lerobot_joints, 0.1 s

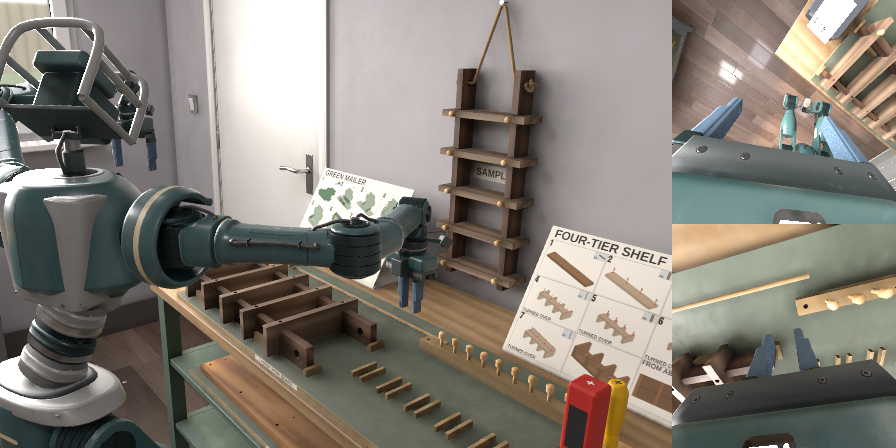R joints 95 78 -97 85 -89 88 30, 434 -515 112, 0 -1 -100, -40 -92 1, 28. L joints 149 46 -125 98 -52 97 -138, 408 254 356, 0 0 -100, 0 -100 0, 110. Torso joints 350. Base. Camera -692 -939 643, 84 46 -28, 48 -88 0
{"right_j1.pos": 94.5, "right_j2.pos": 77.9, "right_j3.pos": -96.6, "right_j4.pos": 84.5, "right_j5.pos": -89.3, "right_j6.pos": 88.3, "right_j7.pos": 30.4, "right_grip.pos": 26, "left_j1.pos": 148.7, "left_j2.pos": 46.1, "left_j3.pos": -124.7, "left_j4.pos": 97.9, "left_j5.pos": -51.6, "left_j6.pos": 97.2, "left_j7.pos": -137.9, "left_grip.pos": 100, "t1.pos": 350.4, "forward.pos": 0.0, "left.pos": 0.0, "turn_left.pos": 0.0}

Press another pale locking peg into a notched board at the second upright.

{"right_j1.pos": 93.0, "right_j2.pos": 80.0, "right_j3.pos": -95.9, "right_j4.pos": 77.2, "right_j5.pos": -89.5, "right_j6.pos": 87.5, "right_j7.pos": 21.0, "right_grip.pos": 26, "left_j1.pos": 148.7, "left_j2.pos": 46.0, "left_j3.pos": -124.7, "left_j4.pos": 97.9, "left_j5.pos": -51.6, "left_j6.pos": 97.2, "left_j7.pos": -137.9, "left_grip.pos": 100, "t1.pos": 350.5, "forward.pos": 0.0, "left.pos": -0.1, "turn_left.pos": 0.0}
